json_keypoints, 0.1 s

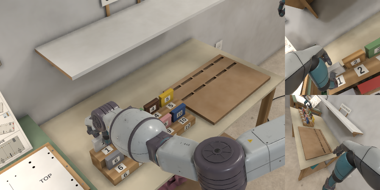R 508 -531 1081, 0 0 -100, 83 55 0, 119, tips 21 -14 152, 30 130 154, 6 130 155. L 830 581 890, 1 0 -100, -100 9 -1, 17, tips 24 -32 133, 25 -84 135, 9 -54 90. Base. Camera 98 1066 1824, 53 -55 -64, -75 -66 -7
{"right": {"points": [507.2, -531.3, 1200.9, 449.6, -569.2, 1080.6, 565.7, -492.7, 1081.2], "thumb": [21.3, -13.6, 151.9], "index": [29.9, 129.6, 153.6], "middle": [5.8, 130.3, 154.5]}, "left": {"points": [829.6, 581.0, 1009.7, 811.8, 582.9, 889.6, 848.6, 579.8, 889.8], "thumb": [24.2, -31.9, 133.0], "index": [25.5, -84.4, 134.8], "middle": [8.8, -54.0, 89.6]}, "base": [0.0, 0.0, 0.000]}

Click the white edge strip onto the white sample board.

{"right": {"points": [507.2, -531.2, 1200.7, 449.6, -569.2, 1080.4, 565.6, -492.6, 1081.1], "thumb": [21.2, -13.5, 151.9], "index": [30.0, 129.5, 153.6]}, "left": {"points": [829.6, 581.1, 1010.1, 812.3, 582.9, 890.1, 848.2, 579.8, 890.2], "thumb": [24.2, -32.3, 132.9], "index": [25.6, -84.0, 134.8], "middle": [8.8, -54.2, 91.6]}}
